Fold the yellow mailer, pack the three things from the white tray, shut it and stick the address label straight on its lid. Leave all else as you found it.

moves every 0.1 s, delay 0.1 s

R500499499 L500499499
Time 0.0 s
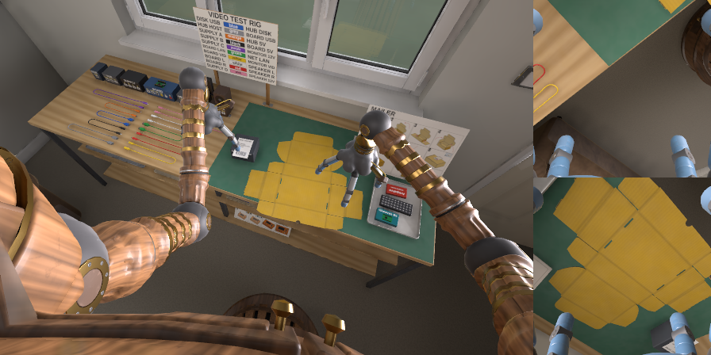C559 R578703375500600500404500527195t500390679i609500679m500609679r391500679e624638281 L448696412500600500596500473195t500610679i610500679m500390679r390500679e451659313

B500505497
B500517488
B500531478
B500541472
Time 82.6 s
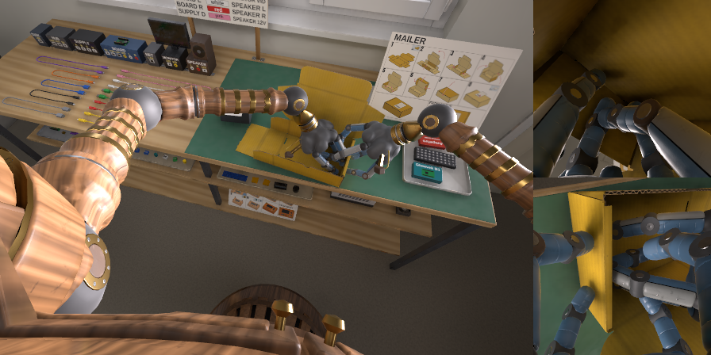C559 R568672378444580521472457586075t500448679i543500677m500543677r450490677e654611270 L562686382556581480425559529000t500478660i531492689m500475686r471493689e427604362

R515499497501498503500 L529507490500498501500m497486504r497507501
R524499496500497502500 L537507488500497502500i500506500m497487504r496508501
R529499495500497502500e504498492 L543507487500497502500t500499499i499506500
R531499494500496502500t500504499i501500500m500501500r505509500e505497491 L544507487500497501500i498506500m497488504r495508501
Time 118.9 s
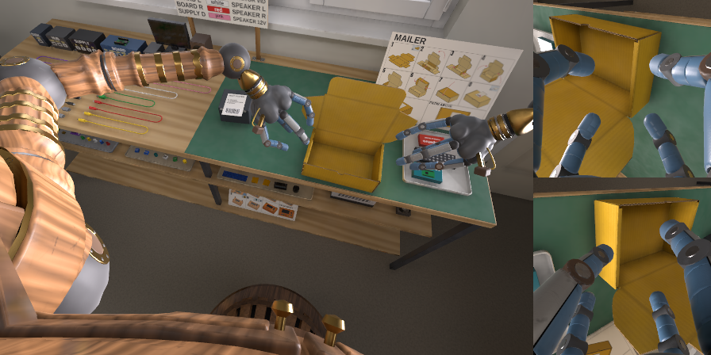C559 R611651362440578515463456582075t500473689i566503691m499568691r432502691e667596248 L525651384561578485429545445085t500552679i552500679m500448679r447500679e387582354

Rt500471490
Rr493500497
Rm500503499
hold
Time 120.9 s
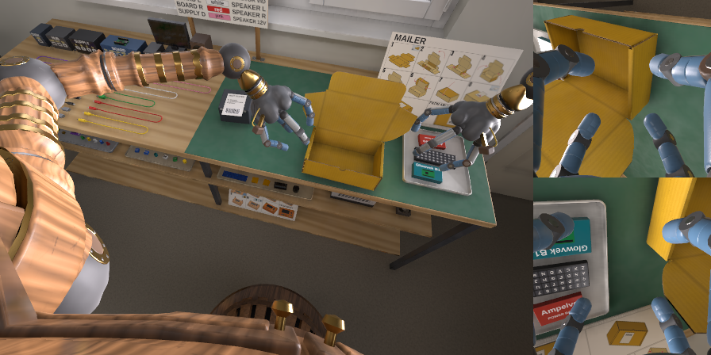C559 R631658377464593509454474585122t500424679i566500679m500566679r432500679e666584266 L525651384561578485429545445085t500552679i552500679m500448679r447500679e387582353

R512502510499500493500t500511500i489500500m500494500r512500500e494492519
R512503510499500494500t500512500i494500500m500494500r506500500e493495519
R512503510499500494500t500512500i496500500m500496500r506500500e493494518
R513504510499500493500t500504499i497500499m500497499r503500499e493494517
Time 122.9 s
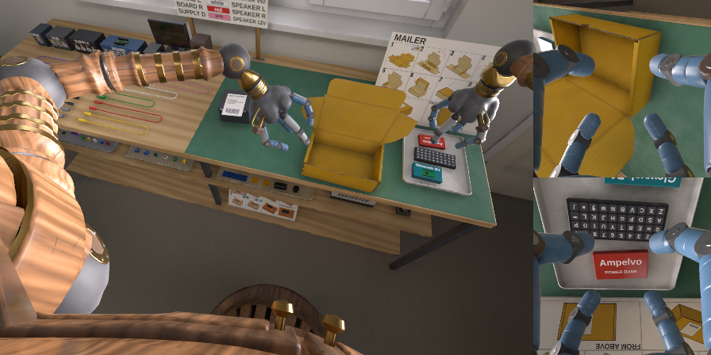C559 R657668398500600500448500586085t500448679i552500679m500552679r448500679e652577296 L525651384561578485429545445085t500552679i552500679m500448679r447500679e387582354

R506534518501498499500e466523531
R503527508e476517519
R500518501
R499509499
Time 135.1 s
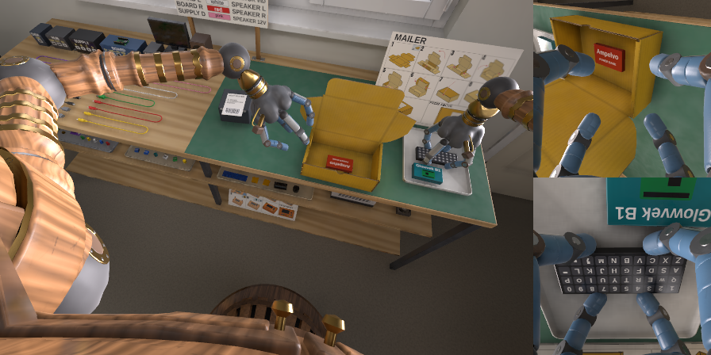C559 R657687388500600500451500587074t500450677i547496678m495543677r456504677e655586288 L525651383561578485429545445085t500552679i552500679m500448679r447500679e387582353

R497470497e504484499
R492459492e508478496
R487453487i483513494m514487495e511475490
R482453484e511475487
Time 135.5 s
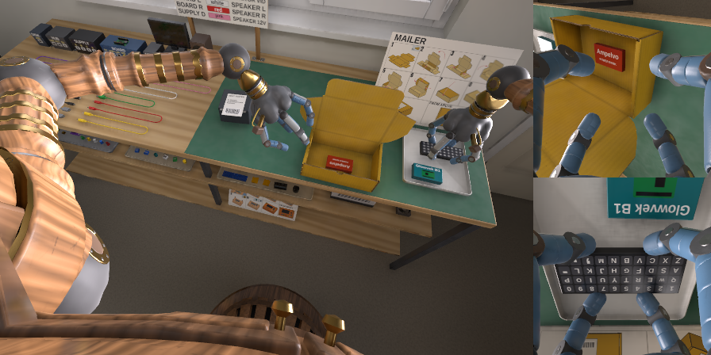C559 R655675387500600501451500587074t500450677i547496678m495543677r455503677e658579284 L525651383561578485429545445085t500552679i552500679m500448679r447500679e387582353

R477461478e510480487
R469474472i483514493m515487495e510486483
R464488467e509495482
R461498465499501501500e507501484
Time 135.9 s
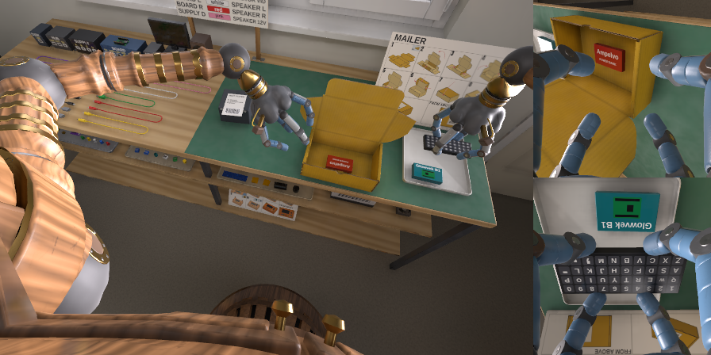C559 R645659378501600501451499587074t500450677i547496678m495543677r456503677e664569276 L525651383561578485429545445085t500552679i552500679m500448679r447500679e387582353

R459502467e504503490
R456504472499501501500e501503497
R452504481e497506506
R449503492e492506518
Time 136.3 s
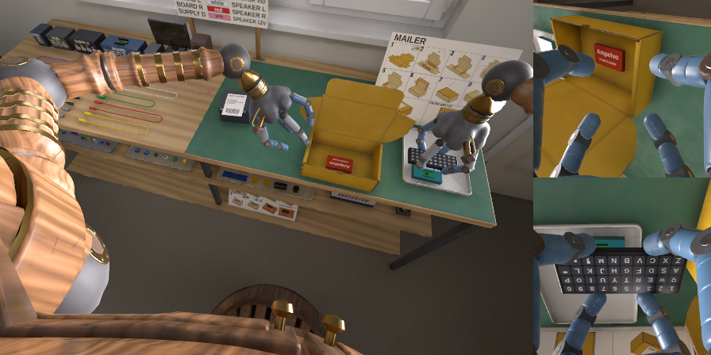C559 R627659365500600501452499588074t500450677i547497677m496543677r456503677e667568269 L525651384561578485429545445085t500552679i552500679m500448679r447500679e387582354

R447502502e486506530
R448501510e482506536
R449500515e480507537
R450500516e476507540
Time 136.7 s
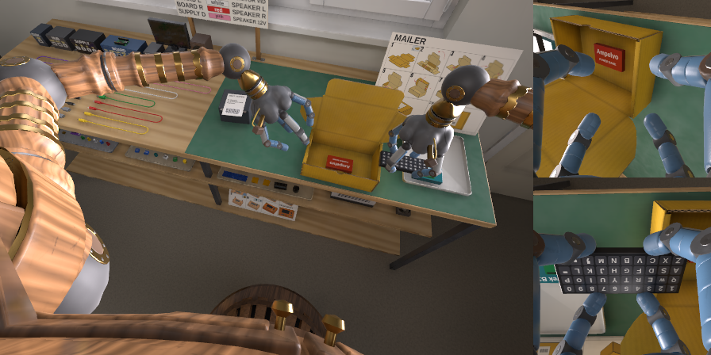C559 R605661365500600500452500588074t500450677i547497677m496543677r456503677e662570280 L525651384561578485429545445085t500552679i552500679m500448679r447500679e387582353

R451500516e475506538
R451499516e473506537
R453503516e471508536
R456510516e470510534
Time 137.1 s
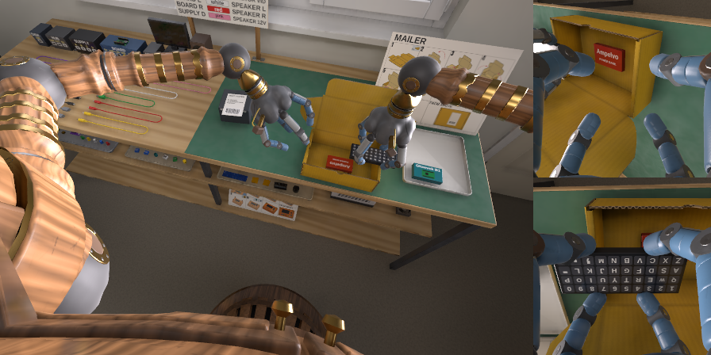C559 R583661373500600500452500588074t500450677i547497677m496543677r456503677e652572296 L525651383561578485429545445085t500552679i552500679m500448679r447500679e387582353

R467519514
R484528511
R497533507
R502532504e492519503
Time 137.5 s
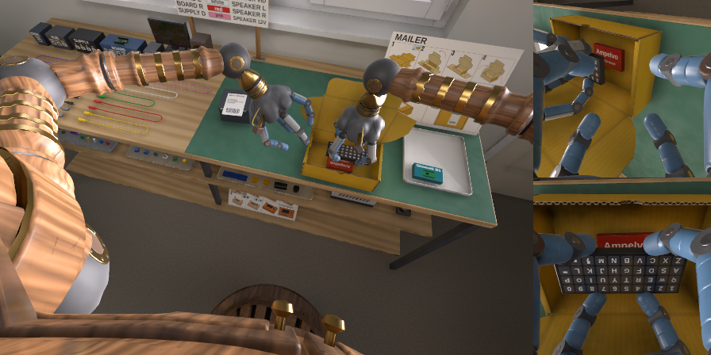C559 R569669379500600500452500588074t500450677i547497677m496543677r456503677e642578307 L525651383561578485429545445085t500552679i552500679m500448679r447500679e388582353

R502527502e493515502
R501521501e495512501
R500513500
hold
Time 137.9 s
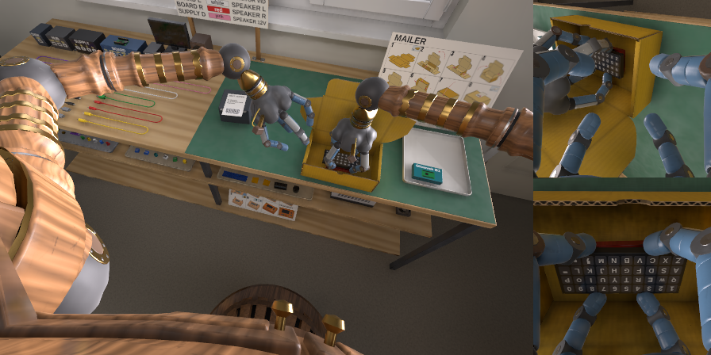C559 R569682381500600500452500588074t500450677i547497677m496543677r456503677e639585308 L525651383561578485429545445085t500552679i552500679m500448679r447500679e387582353

hold
R501499499
hold
hold
hold
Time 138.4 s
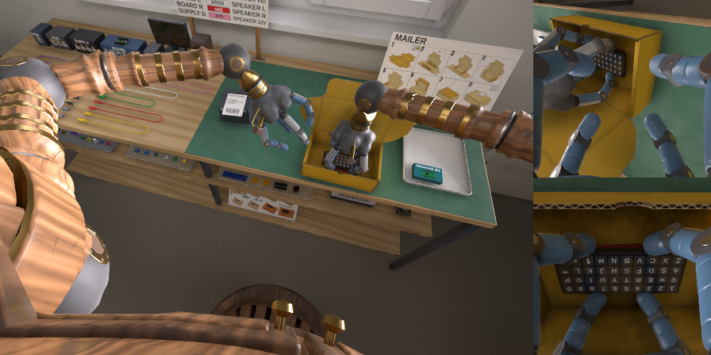C559 R569683381500600500452500588074t500450677i547497677m496543677r456503677e639586307 L525651383561578485429545445085t500552679i552500679m500448679r447500679e387582353

R501499499
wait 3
R500500499t499505499i491504498m504493498r508496498
Rt500501500i499500500m500499500r501500500
R501500499t500499500i501500500m500501500r499500500
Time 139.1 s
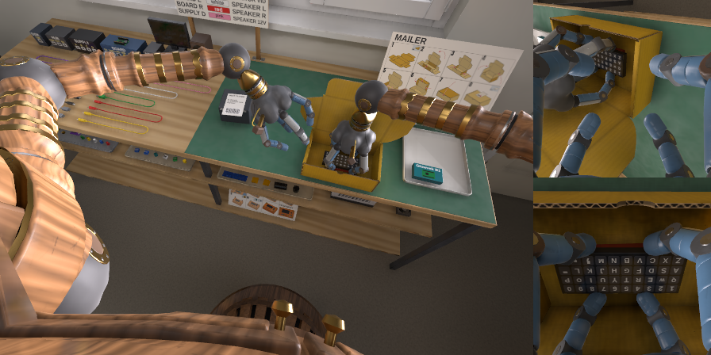C559 R570684381500600500452500588074t500449677i547496677m495543677r455504677e639586307 L525651383561578485429545445085t500552679i552500679m500448679r447500679e387582353

Rt500498500i502501500m501502500r498499500
Rt500498500i502502500m501502500r498498500
Rt500497500i503502500m501503500r498498500
Rt500493500i508503500m503512500r490497500
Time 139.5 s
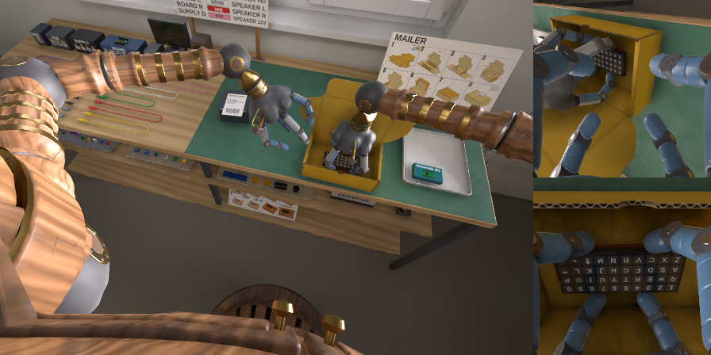C559 R570684381500600500452500588079t500447678i549495678m495546677r453505678e639586307 L525651383561578485429545445085t500552679i552500679m500448679r447500679e387582353

R500497498t500492501i510504501m505513501r488496501
R500487498t500495501i507503501m504510501r491497501
R500475498t500500501m502504501
R499465495t500503500e504482501
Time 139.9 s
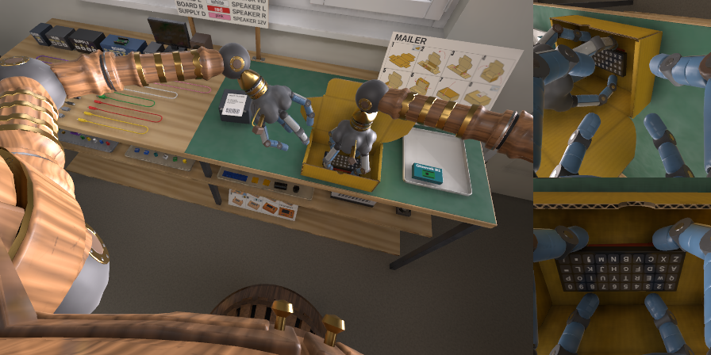C559 R570681381500600500452499588098t500440679i558499678m499557678r443501678e640585307 L525651383561578485429545445085t500552679i552500679m500448679r447500679e387582353

R499460491t500502500m501500500e506477500
R509462488
R521469484
R534481482
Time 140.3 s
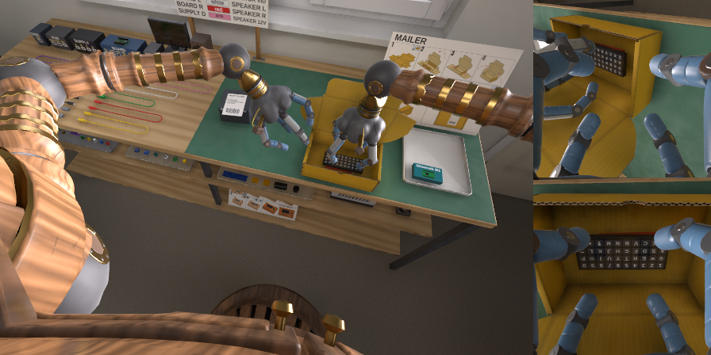C559 R571665378500600501452499588097t500442679i558500679m500558679r442500679e644575305 L525651383561578485429545445085t500552679i552500679m500448679r447500679e387582353

R542492482e524493472
R544498482e523496470
R544499482e521497470
R544498482e520497469
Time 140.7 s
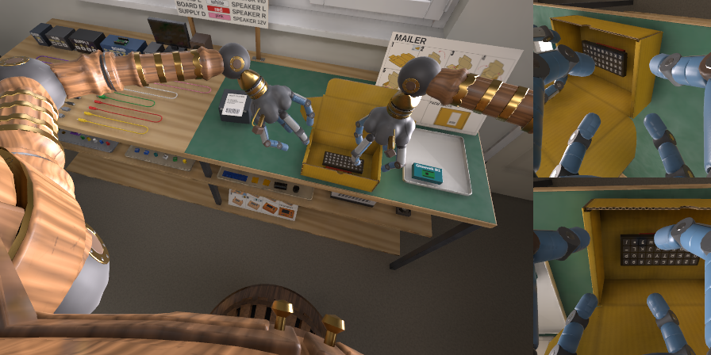C559 R588660371499600501452499588097t500442679i558500679m500558679r442500679e655572292 L525651384561578485429545445085t500552679i552500679m500448679r447500679e387582353

R544498483e517497471
R544499484e515497472
R544499485e513499473
R543499486e512499473
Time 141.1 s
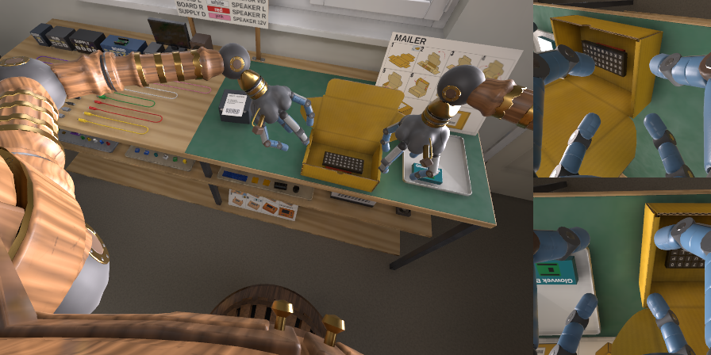C559 R607660363499600501452499588097t500442679i558500679m500558679r442500679e664570277 L525651384561578485429545445085t500552679i552500679m500448679r447500679e387582353

R542500488t500502500i498500500m500498500r502500500e510498476
R540505496t500504499i495500499m500495499r505500499e506501484
R538509504t500502500i498500500m500498500r501500500e502506493
R536511507t500504499i494500499m500494499r506500499e500507498
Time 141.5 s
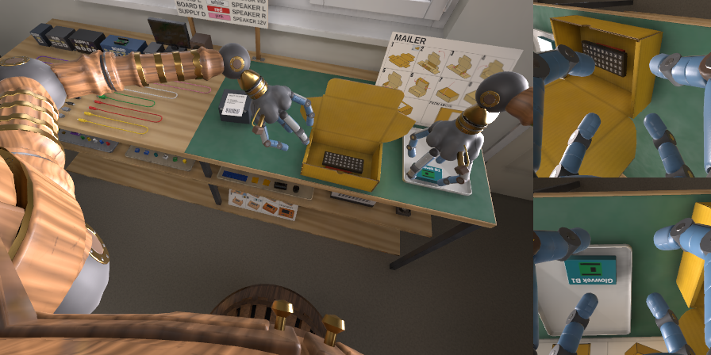C559 R626661359499600501452499588094t500443679i557500679m500557678r443500679e669570265 L525651384561578485429545445085t500552679i552500679m500448679r447500679e387582354

R533510506500501499500t500499501i501500501m500501501r499500501e499504502
R520505503e499503502
Rm500503501
R499499499
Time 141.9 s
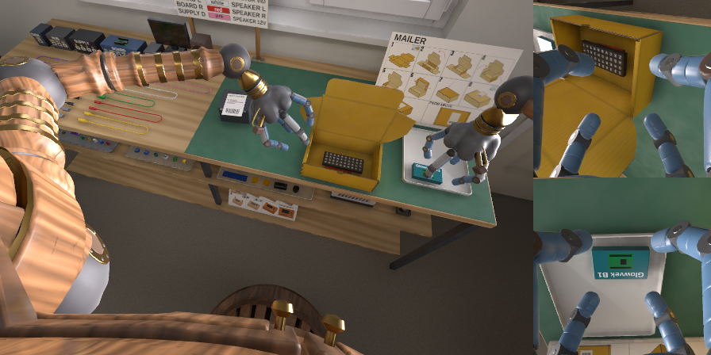C559 R639666362499600500453500588091t500444679i555500679m500555679r445500679e669572263 L525651384561578485429545445085t500552679i552500679m500448679r447500679e387582353

hold
R499499500
hold
R498499500
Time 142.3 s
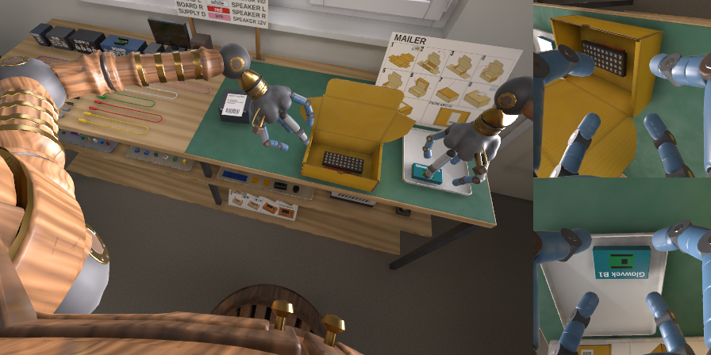C559 R640666362500600500453500588093t500444679i556500679m500556679r444500679e669572264 L525651384561578485429545445085t500552679i552500679m500448679r447500679e387582353

R498499500
hold
hold
R502515511t500499500i502500500m500502500r498500500
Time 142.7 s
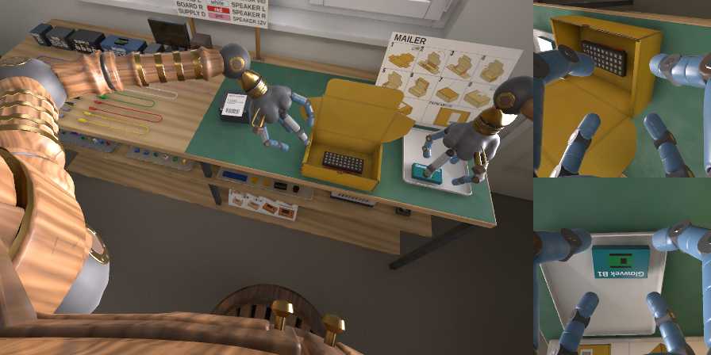C559 R639666362500600500453500588093t500444679i556500679m500556679r444500679e669572264 L525651384561578485429545445085t500552679i552500679m500448679r447500679e387582353

R505532522
R504538522e487522524
R504534516t500499500e488518521
R502525508
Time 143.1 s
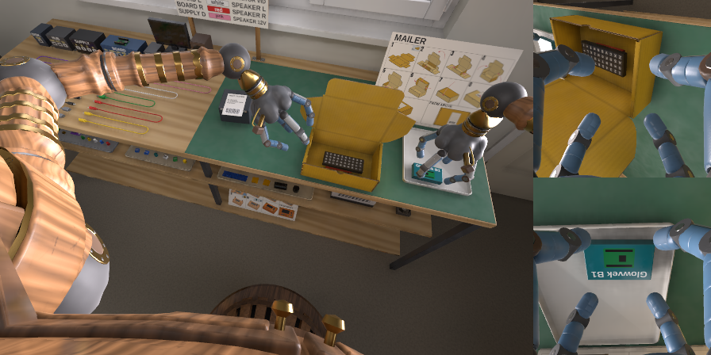C559 R641675368499600500453500588095t500443679i557500679m500557679r443500679e665578271 L525651384561578485429545445085t500552679i552500679m500448679r447500679e387582354

R500516501
R500509502
R500506504t500503500i497500500m500497500r503500500
R500504503t500506500i494500500m500495500r506500500
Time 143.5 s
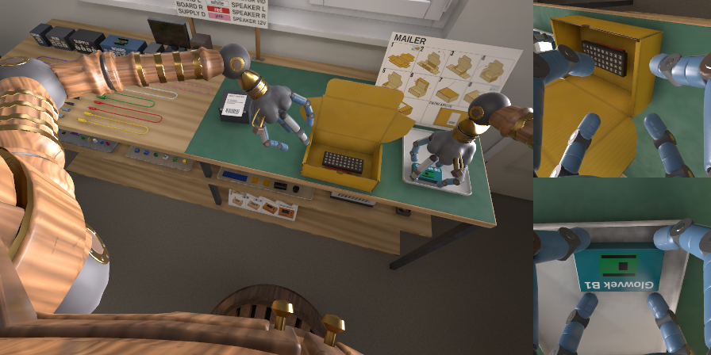C559 R642685372500600500453500588096t500442679i558500679m500558679r443500679e663583274 L525651384561578485429545445085t500552679i552500679m500448679r447500679e387582353

R500502501m500495500
R500500499t500506500i494500500m500495500r506500500
Rt500501500i499500500m500499500r501500500
Rt500506498i492500498m500491498r509499498
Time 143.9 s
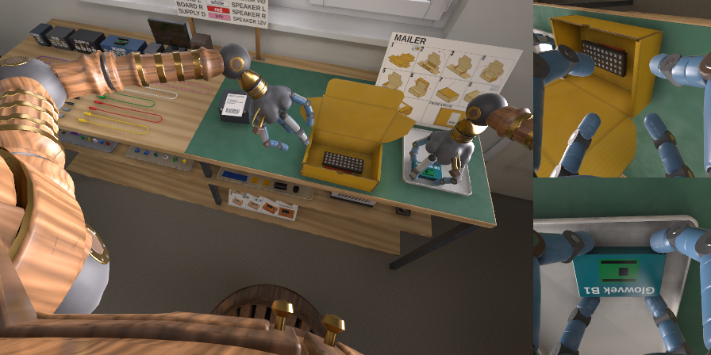C559 R642687373500600500453500588087t500447679i553500679m500554679r447500679e662584275 L525651384561578485429545445085t500552679i552500679m500448679r447500679e387582353

Rt500511496i484501495m500483495r517499495
Rt500515495i478501493m500478493r523499493
Rm502481494r521498493
Ri483505494m505484495r520494493
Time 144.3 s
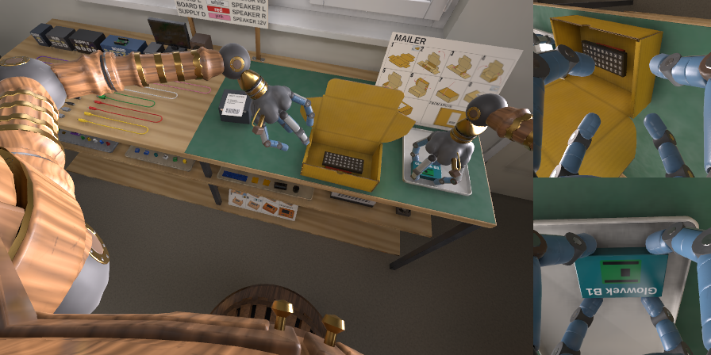C559 R642687373500600500453500588077t500451678i548497678m497548678r450503678e662584275 L525651384561578485429545445085t500552679i552500679m500448679r447500679e387582353

Ri486509496m507487496r519491494
Rt500509498i489511497m508489497r516489495
Rt500508497i490511497m508490497r515488495
R499493499t500507498i491511497m508491498r513487496
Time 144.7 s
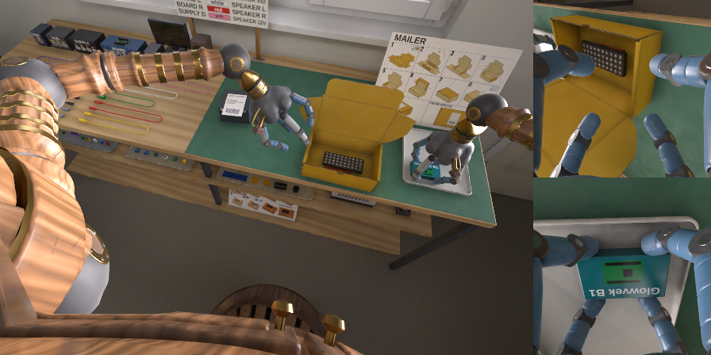C559 R642687373500600500453500588074t500453678i546495677m496546677r451505678e662584275 L525651384561578485429545445085t500552679i552500679m500448679r447500679e387582353

R499483499t500506498i492512497m509492498r512487496
R496470498m510493498e503484501
R491458496e505477499
R486452494e505475498
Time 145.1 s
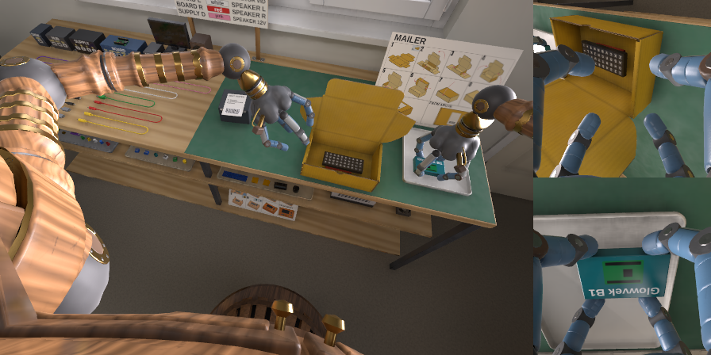C559 R641678372500600501453499588075t500452678i546495677m496547677r451505678e663581274 L525651383561578485429545445085t500552679i552500679m500448679r447500679e387582353

R483452493i491513497m511491497e503476501
R475460490e502479501
R463475486
R454490484m512491497r513487496
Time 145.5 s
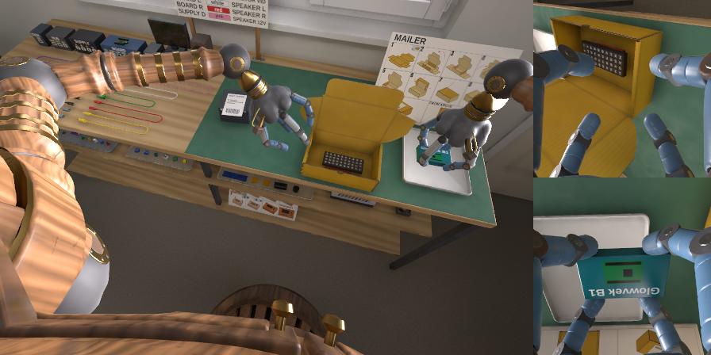C559 R632659369500600501453499588075t500452678i546496677m496547677r451505678e666569271 L525651384561578485429545445085t500552679i552500679m500448679r447500679e387582353

R451501486e495503511
R449505492e491505519
R449505500e486507528
R448503507e481508535
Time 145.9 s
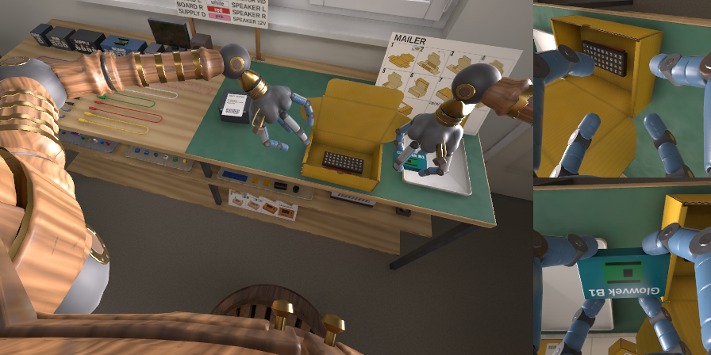C559 R610660365500600501453500588075t500452678i546495677m496547677r451505678e665569275 L525651384561578485429545445085t500552679i552500679m500448679r447500679e387582354

R449501513e478506538
R451500516500499501500e475507539
R451500517e474508537
R451501516e471508537
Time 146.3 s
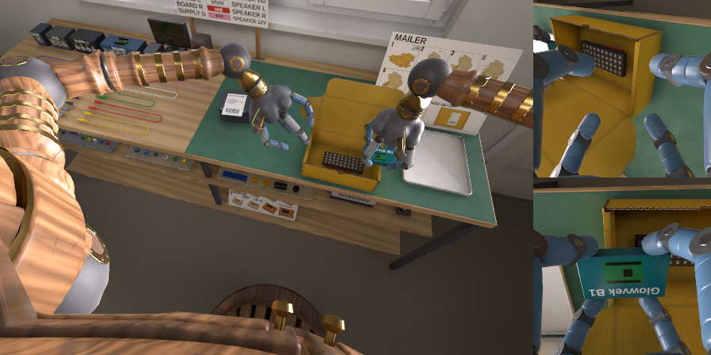C559 R588660371500600500453500588075t500452678i546495677m496547677r451505678e656571290 L525651384561578485429545445085t500552679i552500679m500448679r447500679e387582353

R452502517e469508536
R460510516e471510531
R475522514e477514522
R489529511
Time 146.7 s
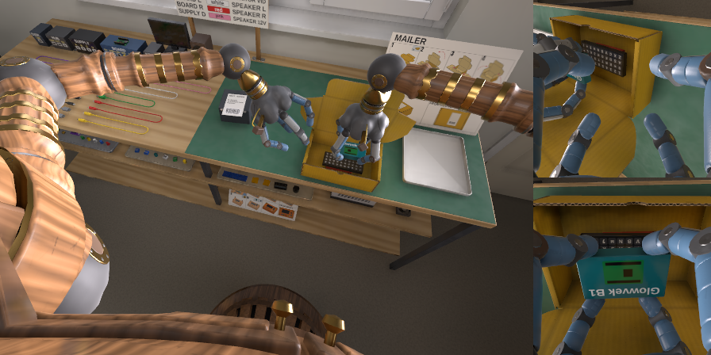C559 R569664378500600499452500588075t500452678i546495677m496547677r451505678e644574305 L525651383561578485429545445085t500552679i552500679m500448679r447500679e388582353

R498531507
R502528503
R503521501
R501513499
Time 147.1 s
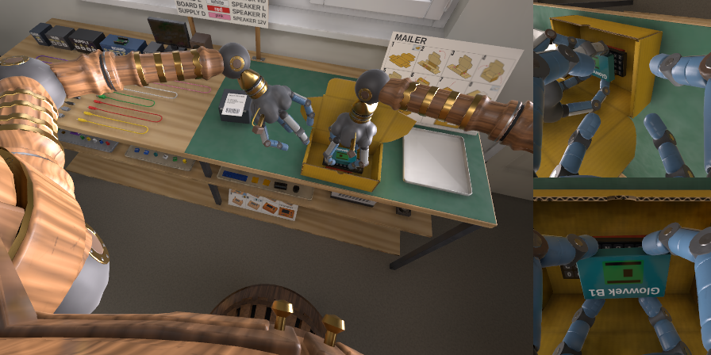C559 R568677382499600499452500588075t500452678i546495677m496547677r451505678e639582308 L525651383561578485429545445085t500552679i552500679m500448679r447500679e387582353

hold
hold
hold
hold
R501499499
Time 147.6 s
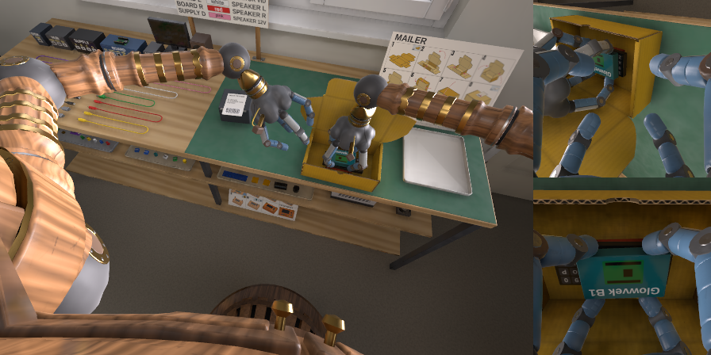C559 R568680382499600500452500588075t500452678i546495677m496547677r451505678e639584308 L525651383561578485429545445085t500552679i552500679m500448679r447500679e387582353

R502499498
hold
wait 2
R500500499t500503499i496504499m504496499r506496498
R500501499t500499500i499500500m500499500r501500500 L500500500t500498500i498500500m500502500r502500500
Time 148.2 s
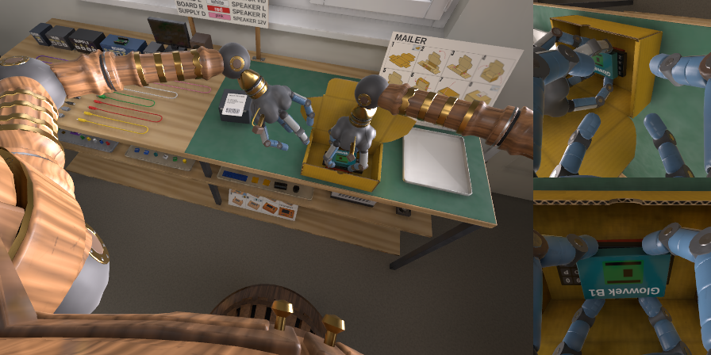C559 R568680382499600500452500588075t500452678i546495677m496547677r451505678e639584308 L525651383561578485429545445085t500552679i552500679m500448679r447500679e387582353

Ri501500500m500501500r499500500 L496503506500500499500i495500499m500504499r504500499
Rt500498500i502501500m501502500r498499500 L491507512499500497500t500491498i487500497m500513497r513500497
Rt500498500i503502500m501503500r498499500 L489509515499501496500t500499500i497500500m500502500r502500500
Rt500497500i503502500m501503500r497499500 L490509516499501496500t500493498i491500498m500509498r509500498
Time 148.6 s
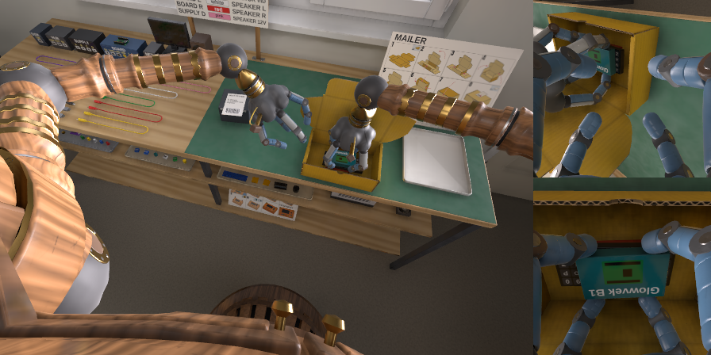C559 R568680382499600500452500588078t500451678i547494678m495548678r449506678e639584308 L523653386562576484430546445077t500549678i547500678m500452678r452500678e386585352

Rt500490500i511503500m503510500r491497500 L490509515499501496500t500503501i506500502m500494502r495500502
R501497499t500490501i511504501m503510501r491496501 L490508515499500496500
R501485498t500493501m503508501r494496501e500490503 L490508515499500496500e503513497
R500471496m502504501e503482502 L490509515500501496500
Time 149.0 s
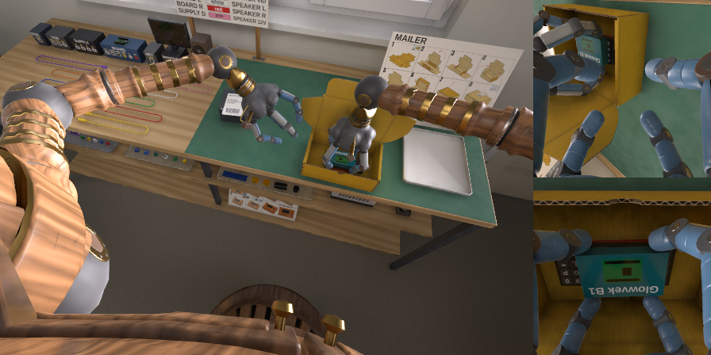C559 R568680382499600500452500588095t500442678i556497678m498556678r442503678e639584308 L519657394567572482432549445075t500548678i546500678m500453678r453500678e386594348

R502460491i502501500r499498500e507480498 L490508516500501497500
R507457485i501501500r500499500e512480492 L490508515499500497500r499500500
R524469482e520484482 L491508515499500496500
R542486480e527492471 L492509515499501496500
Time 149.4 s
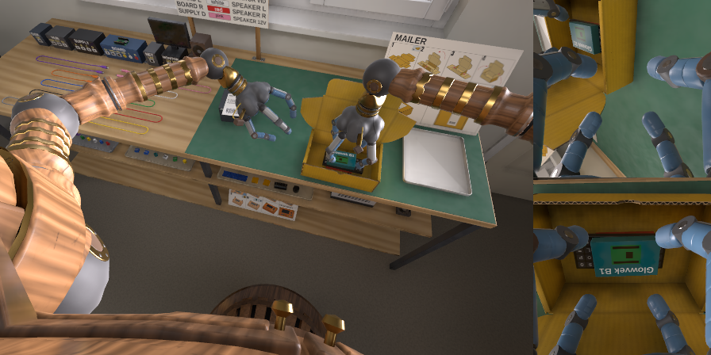C559 R570664378500600501452499588100t500440679i560499679m499560679r440500679e644575305 L514661401571568480435552445079t500549679i549500679m500450679r451500679e387599347

R551495479e528494467 L495508517500501497500
R552498479 L499506518500500498500
R551498479 L505503517
R546497482500500502500t500503500i498500500m500497500r503500500e521498465 L511500515
